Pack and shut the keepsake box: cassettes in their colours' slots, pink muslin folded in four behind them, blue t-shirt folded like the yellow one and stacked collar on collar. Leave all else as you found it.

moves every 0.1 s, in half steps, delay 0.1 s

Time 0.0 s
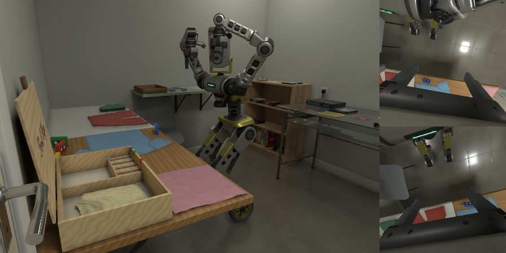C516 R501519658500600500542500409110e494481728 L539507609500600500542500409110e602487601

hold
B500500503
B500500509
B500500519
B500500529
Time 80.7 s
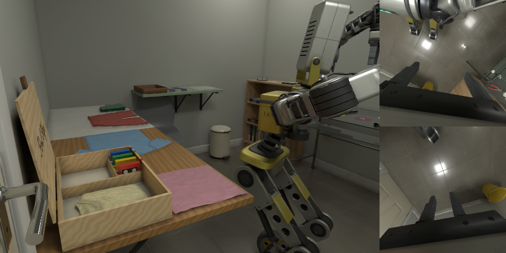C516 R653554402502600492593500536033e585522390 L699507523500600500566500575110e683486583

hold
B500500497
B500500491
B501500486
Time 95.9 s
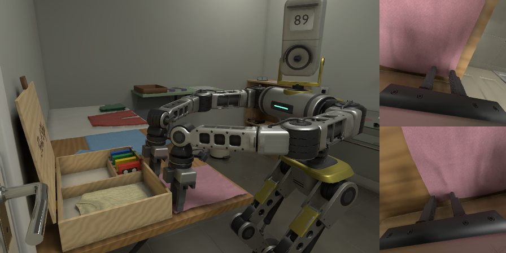C516 R467605449490599495545500410033e512546513 L490605407490599495545500411032e564547390

R498504499
hold
R500504500 L500508500
R500504500500500500497
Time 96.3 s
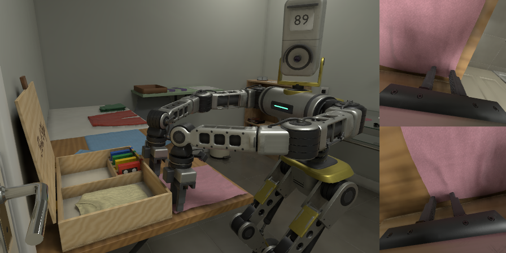C516 R467605449490599495544500410033e512546512 L490605407490599495545500411032e564547390

R500504500500500500509
hold
R498506499500500500496 L500506500500500500496
R501506498 L497508501
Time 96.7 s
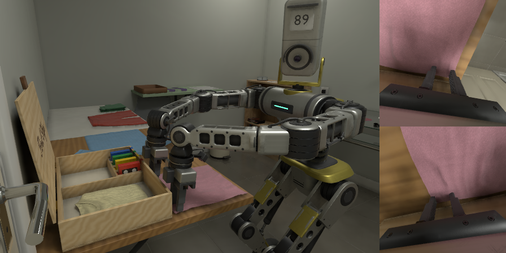C516 R467605449490599495544500410028e512546512 L490605407490599495545500411028e564547390

R501506496501500498495 L497508501500500500496
R501506496 L499508504
R502506494500500500496 L499508504503500499495
R502506494 L498508506
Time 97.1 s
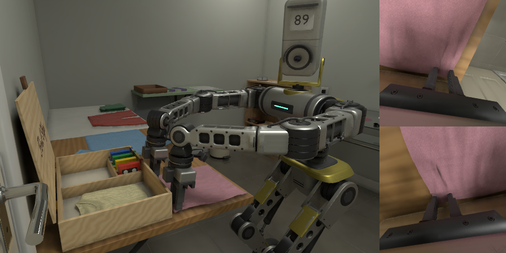C516 R468605448490599495544500410020e512546511 L489605408490599495545500411020e564547390

R501506496500500500496 L499508504500500500496
R501506496 L499508504
R501504496500500500496 L499508504500500500496
R504506495 L498508506
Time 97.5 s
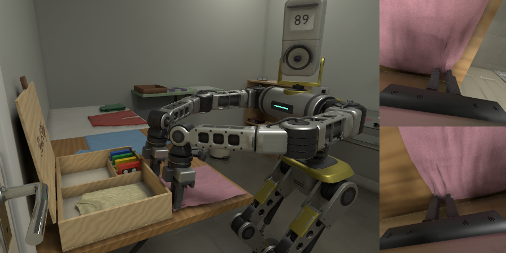C516 R468605448490599495544500410012e512546511 L489605408490599495545500411012e563547391

R502506494501500498497 L498508506501500498497
R502506494
R502504494500500500497 L497508503502500501497
L496508505
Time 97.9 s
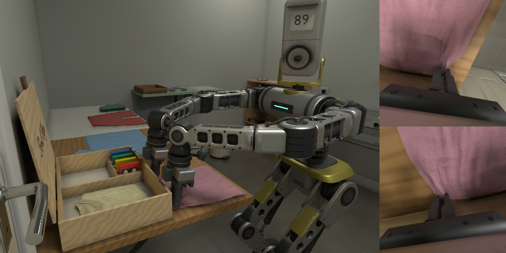C516 R468605447490599496544500410002e513546510 L488605409490599495545500411003e563547391

R501506496 L498508506501500498495
R502506494 L498508506
R501504496
hold
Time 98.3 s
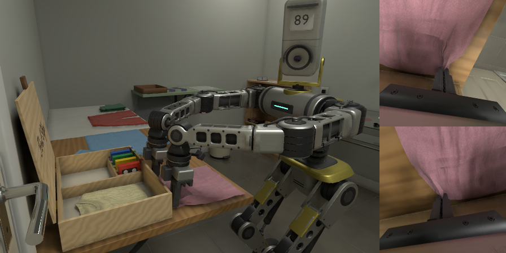C516 R469605446490599495544500410002e513546509 L488605410490599495545500411002e562547392

hold
R500506500
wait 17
R502502501 L501506503500500500500
R504498501498500499500 L503502503499500502500
R504494501497500501500 L506496502
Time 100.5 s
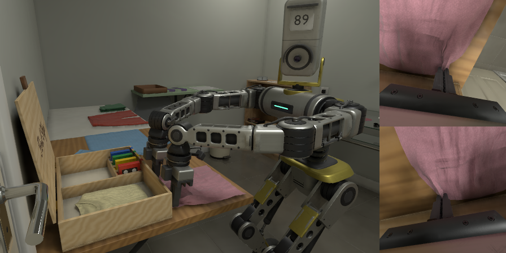C516 R469605446490599495544500410002e513546510 L488605410490599495545500411002e563547392

R506488502 L508490502499500502500
R507484504499500504500 L510484503499500504500
R509482505499500504500 L510482503499500504500
R513480506499500504500 L511480506499500504500
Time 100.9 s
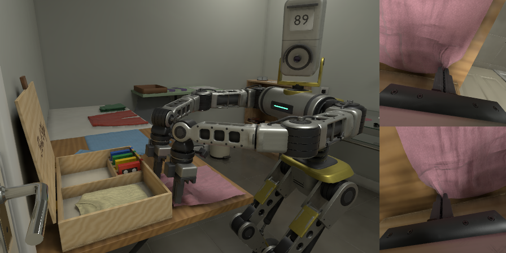C516 R471601447487599494545500410002e511544514 L490602411487599494545500411002e565546389

R515478507496500505500 L513480506498500506500
R516476508496500507500 L516478508496500505500
R518476508496500507500 L518476508496500507500
R522478511496500507500 L520476509498500508500
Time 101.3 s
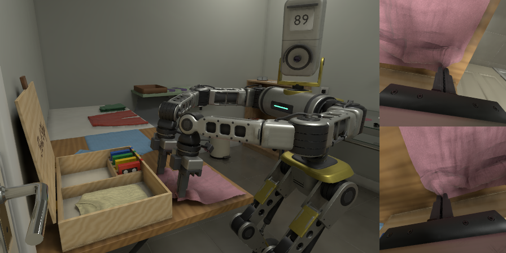C516 R475597449483598491545500410002e509540521 L494597413483598491545500411002e568543386

R523478512498500508500 L523478512498500508500
R523478512498500508500 L523478512495500509500
R525480513496500507500 L524480510495500509500
R525482513495500509500 L526482511495500509500
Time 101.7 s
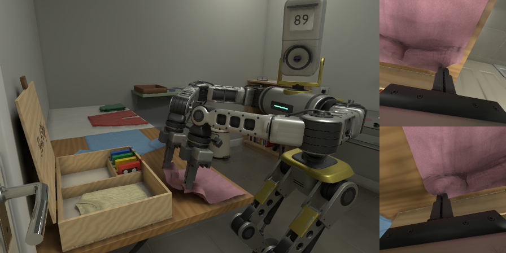C516 R480592451477597488545500410002e508537528 L499592415476596488545500411002e572541382

R525484513495500509500 L525484513495500509500
R527486513495500509500 L527486513495500509500
R527488513494500511500 L528488511495500509500
R530492512494500511500 L527492513497500510500
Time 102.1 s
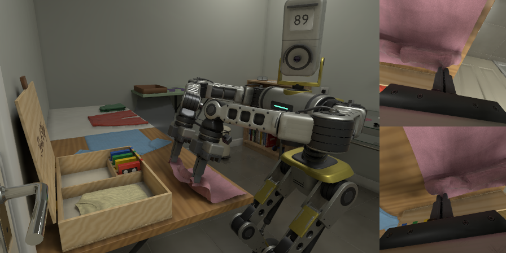C516 R487588455468593484545500410002e507534535 L506589418468593484545500411002e576539379

R529492514495500509500 L529494514495500509500
R529492514495500509500 L529494514494500511500
R529496514494500511500 L529494514494500511500
R530500512496500511500 L529498514494500511500
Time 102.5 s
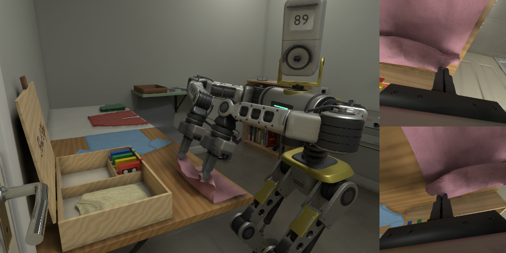C516 R493587457462590480545499411002e507533540 L511588421461590481545500411002e579538376

R529500514497500510500 L529500514494500511500
R529502514495500509500 L530502512495500509500
R529504514494500511500 L529504514495500509500
R529506514494500511500 L527506513494500511500
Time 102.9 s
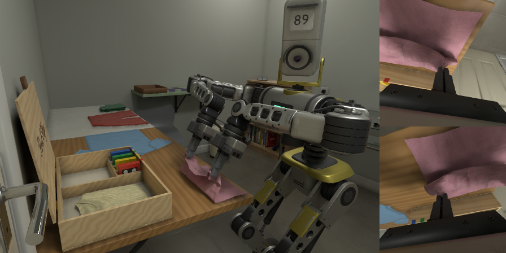C516 R499587460454586477545500411002e508532543 L518588424454586477545500411002e581538375

R529508514495500509500 L527508513494500511500
R529512514495500509500 L527512513495500509500
R527514513495500509500 L527514513497500510500
R525514513497500510500 L525516513497500510500
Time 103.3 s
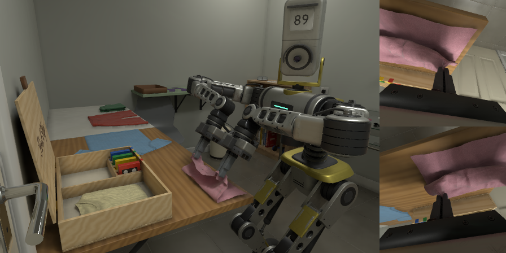C516 R506590463448581473545499411002e507533544 L524590427447581474545501410002e581540375

R525516513497500510500 L526516511495500509500
R526520511495500509500 L525518513495500509500
R524520510495500509500 L523520512495500509500
R522522511495500509500 L522522509495500509500
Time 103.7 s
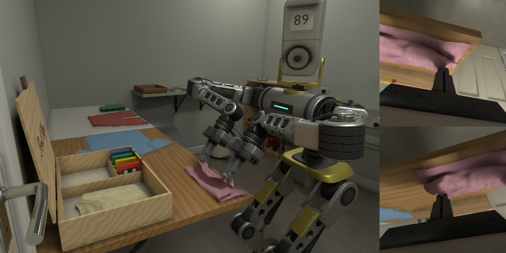C516 R512594466442576470545499411002e507536542 L530595430441575471545500410002e579543376

R522524511498500508500 L520522509496500507500
R518522508498500506500 L518522508496500505500
R515520507498500506500 L515522507498500506500
R513520506498500506500 L511520506498500506500
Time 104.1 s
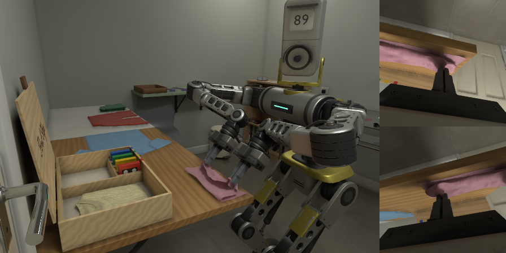C516 R515599468438572469545500411002e507539540 L534600431438572469545501411002e577547378

R513518504497500503500 L511518506
R510514503497500501500 L509514505499500502500e491502508
R507512504499500502500 L507512504499500504500e489494509
R505510504499500502500 L506510502e488488511
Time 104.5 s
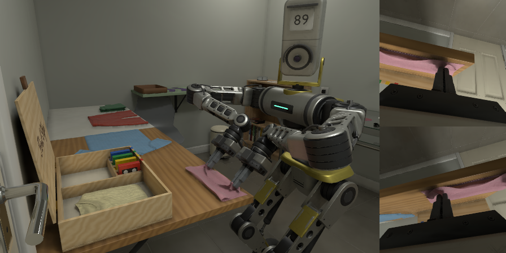C516 R517602469437570468545499411002e506542538 L535602432436570469545501411002e575548379

R504508501499500502500e500502494 L504508501e494490506
R502504501 Le497494503
hold
hold
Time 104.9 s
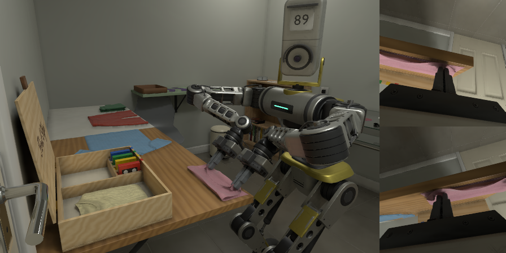C516 R518603469436570467545499411002e506543537 L536603432436570468545501410002e574546380

L500502500
hold
R496500499 L498502499 B499500500
R492500498 L493502496 B497500500
R489500496 L489500494 B494500500
R485502493 L485500493 B492500499
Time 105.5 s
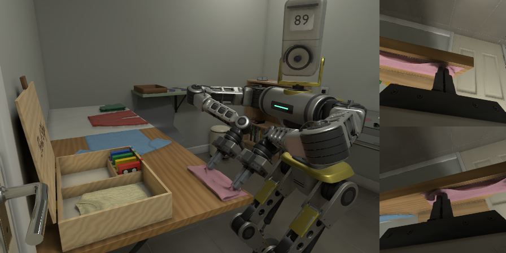C516 R518603469436570468545499411002e508542538 L536604432436570469545501410002e575546380

R482502492 L482502492 B490500499
R477500493 L478502491 B488500500
R475500492 L475500492 B487500500
R474500489 L471500491 B486500500
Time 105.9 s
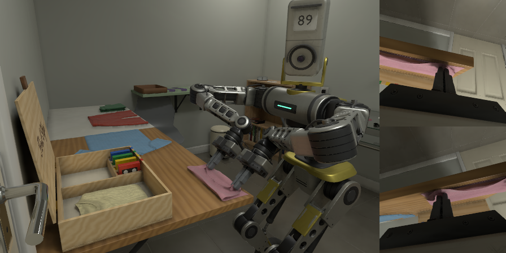C516 R518603469436570468545499411002e512542542 L536603432436570468545501410002e581545381

R472500489 L472502489 B485500500
R472500489 L472500489 B485500500
R472502489 L472500489 B485500500
R474502489 L472502489 B486500500
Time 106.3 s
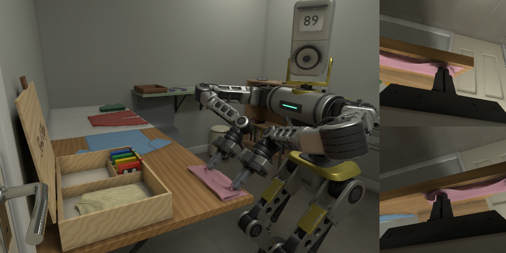C516 R518603469436570468545499411002e519541546 L536603433436570469544501410002e588544383

R476500490 L476500490 B486500500
R476502490 L478500491 B487500500
R481500494 L480502491 B489500500
R485500495 L483502494 B491500500
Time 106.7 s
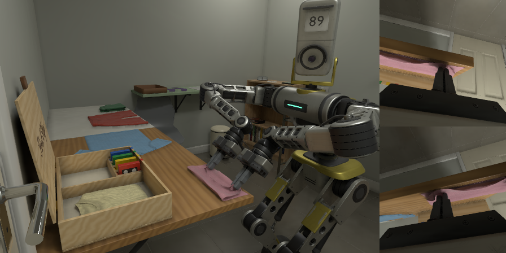C516 R518603469436570468545499411002e524541548 L536603433436570469545501410002e594544385

R487502496 L487500496 B493500499
R490502497 L492500498 B496500499
L496502499
R498500499
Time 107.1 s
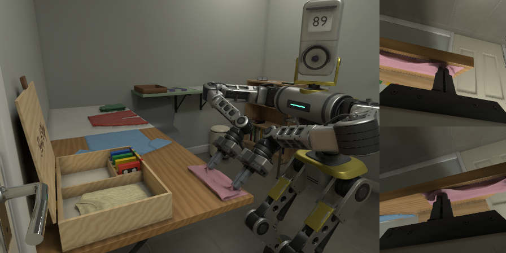C516 R518603469436570468545499410002e526541550 L536603433436570469544501410002e595544386

hold
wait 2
R500500500 L500500500
hold
Re499502502 Le502502501
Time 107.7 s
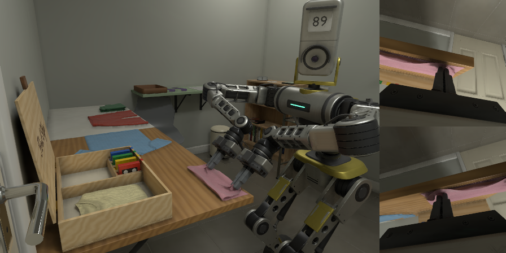C516 R518603469436570468545499410002e526541550 L536603433436570469544501410002e595544385

R500498500e501506503 Le503506499
Re501508504 L500498500e505510497
Re501508504 Le505510497
Re503510505 Le504510499
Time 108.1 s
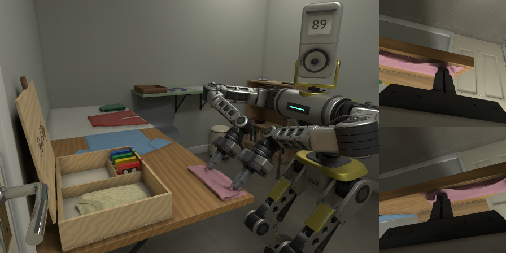C516 R518603469436570468545499410002e526542550 L536603433436570469544501410002e596545385

Re503512505 Le504514499
Re503514505 Le505516497
Re503512505 Le505514497
Re504512506 Le504514499
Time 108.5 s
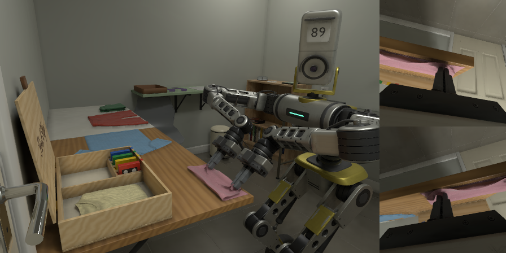C516 R518603469436570468545499410002e527545551 L536603433436570469544501410002e597549385

Re504516506 Le506514500
Re504518506 Le506518500
Re504516506 Le506518500
Re504516506 Le506516500
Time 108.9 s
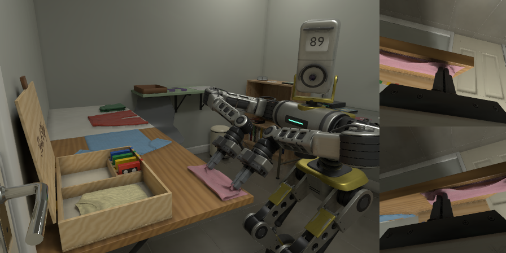C516 R518603469436570468544499410002e528549553 L536603433436570469544501410002e599552384

Re504516506 Le506516500
Re506516506 Le506516500
Re506518506 Le508518501
R498500499e506520506 L498500499e508522501
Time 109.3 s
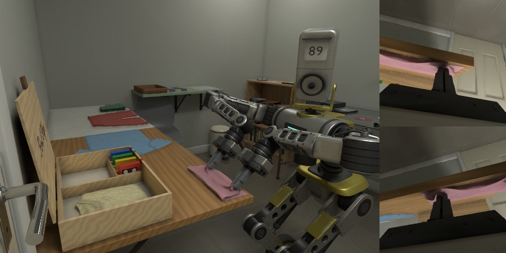C516 R518603469436570468545499410002e529553554 L536603433436570469544501410002e600556384

Re507520504 Le508522501
Re505518504 L500500500e506518502
R500500500e505514504 Le504514501
Re504510501 L500502500e504510501
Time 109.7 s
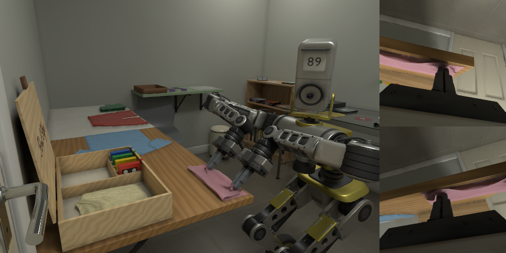C516 R518603469436570468545499410002e530556555 L536603433436570469544501410002e602560385

R500502500 Le502508501
R500502500
hold
hold
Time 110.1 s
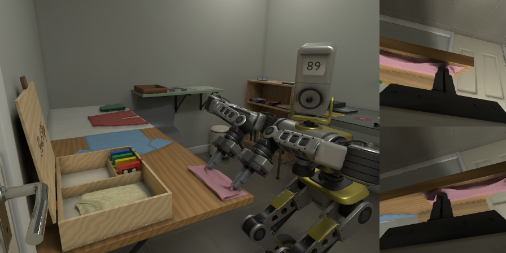C516 R518603469436570468544499410002e530557555 L536603433436570469544501410002e602561385

R498500499 L498498499
R497494497499500502500 L496494499499500502500
R497490497499500504500 L495490496499500504500
R495488496499500504500 L495488496497500503500
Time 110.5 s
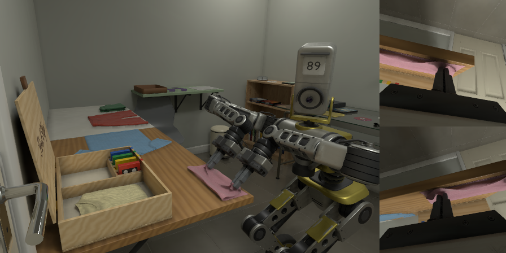C516 R517601469435569467545500410002e531557555 L535602432435569468544501410002e602561385

R493486496496500505500 L493486496496500505500
R491482495496500505500 L493484496496500505500
R489480494498500506500 L491480495496500505500
R487478494498500508500 L489478494498500508500
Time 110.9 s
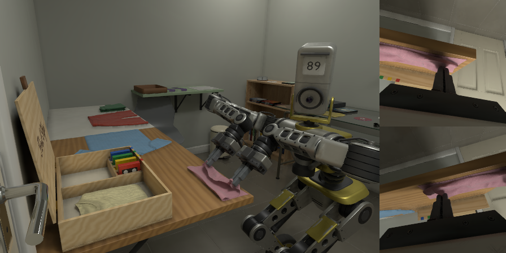C516 R515598468433566466545500410002e531556555 L534598431432566466544500410002e603559385

R487478494495500509500 L487476494498500508500
R486476491495500509500 L484474491496500507500
R482472490497500510500 L482472490495500509500
R480470489497500510500 L482470492494500511500
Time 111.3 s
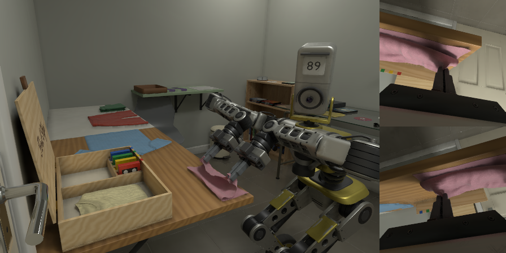C516 R511591466428559464544500410002e532554555 L530592429428559464544500410002e603558385

R478468491494500511500 L480468491494500511500
R478468491494500511500 L478468491494500511500
R478468491494500511500 L477468488494500511500
R478470489494500511500 L477470488494500511500
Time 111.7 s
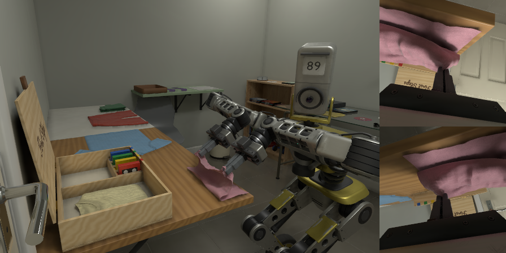C516 R507585464424552462544500410002e532553555 L525585427424553462544500410002e603556386

R477472488494500511500 L477470488494500511500
R475472487495500509500 L476472490495500509500
R474474489495500509500 L476476490497500510500
R476480490494500511500 L477478488496500511500
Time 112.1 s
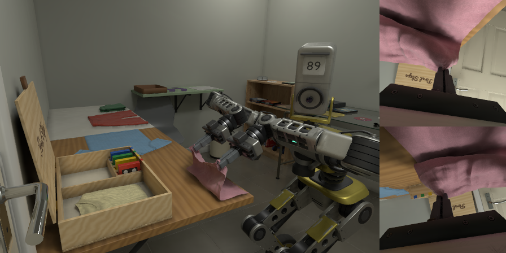C516 R502579461420545460544500410002e532552554 L520579425420546460545500410002e603555386

R476484490494500511500 L475482487494500511500
R477490488494500511500 L475488487494500511500
R475496487495500509500 L475496487495500509500
R473504487498500508500 L473504487495500509500
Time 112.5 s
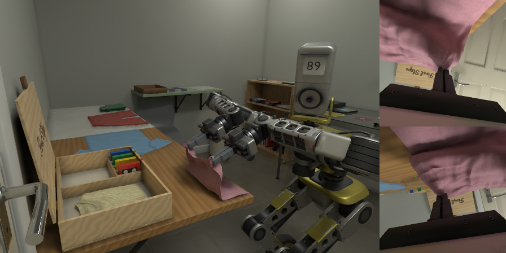C516 R495576458417537459544500410002e532554553 L514576422417537458545500411002e602556386

R471514486498500508500 L470512488495500509500
R473520487496498507500 L472518489498500508500
R482520492496500507500 L482520492498500508500
R492520498495500509500 L493518496496500507500
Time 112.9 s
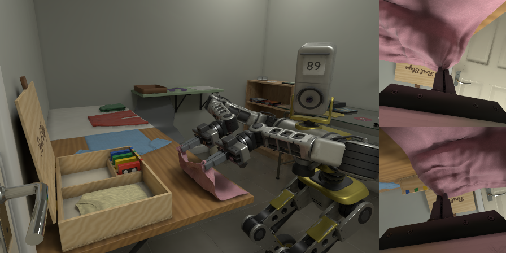C516 R490580456415532458545500410002e530557551 L509580420415531457545500411002e600560386

R506518502497500510500 L504518501496500507500
R516516509495500509500 L513518506495500509500
R523514512495500509500 L522516509497500510500
R527514513495500509500 L528516511497500510500
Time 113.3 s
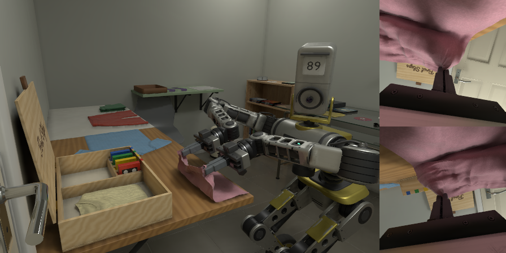C516 R494584458413523456545500411002e529560552 L512584421413523457545500411002e600562386

R530516512495500509500 L531514514495500509500
R531518514495500509500 L530514516495500509500
R531516514497500510500 L531516514495500509500
R527516513497500510500e501502496 L529518514495500509500e495504503
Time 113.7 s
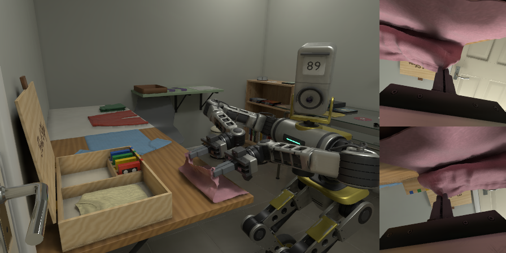C516 R500587461412516456545500411002e529563553 L518587424412516456545500410002e600564385

R526518511496500507500e508476488 L525518513495500509500e494488511
R524516510496500507500e519444475 L523518512495500509500e491460522
R522516509497500510500e527428463 L522516509498500508500e489442532
R520518511498500508500e531434456 L520516511498500508500e485442539
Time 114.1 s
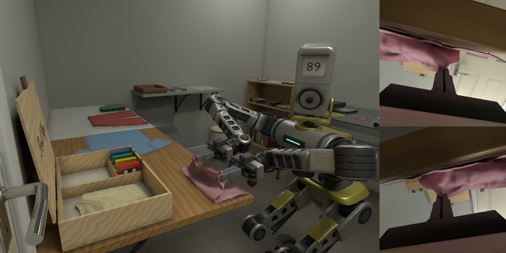C516 R506592463411508455545500411002e532553548 L524591427411508456544500410002e598557390

R518516508496502505500e530448455 L518516508496498505500e482454541
R516514508496502505500e527460456 L516514508496498505500e483462539
R515512507498500506500e523470463 L515514505498500506500e484472535
R513510506499500504500e517480468 L513512504499500504500e486480529
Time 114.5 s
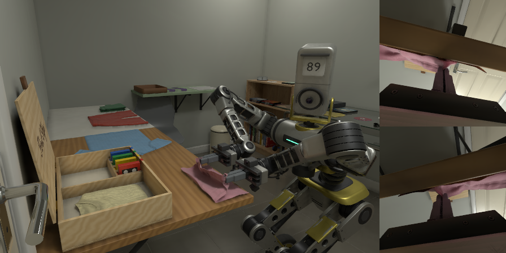C516 R509594465411503455545500411002e538543538 L527594428410503456544500410002e594549398

R511510506497500503500e513486473 L511510506497500503500e486486525
R509510505499500504500e510492476 L509508505e487492521
R507506504e508496484 L507506504499500502500e491494516
R506504502499500502500e506498487 L506504502499500502500e492498512
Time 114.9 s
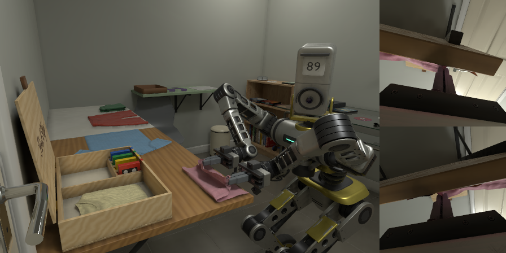C516 R512596466411501455545500411002e540541533 L530596429410501456544500410002e592546403

Le498500508
L500502500
L500502500500500500500
R500500500 L500500500
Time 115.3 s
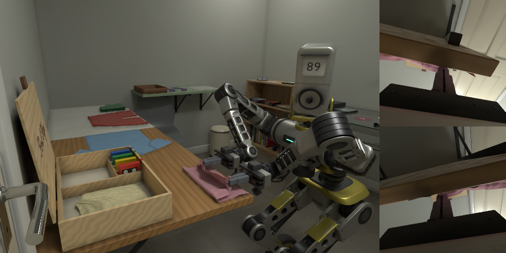C516 R512596466411500455545500411002e541541533 L530596429410500455545500410002e591546403

hold
R498498499 L498498499
R498496499501500498500 L496494499
R496492499 L496492499501500498500
R494490498501500496500 L497490497501500496500
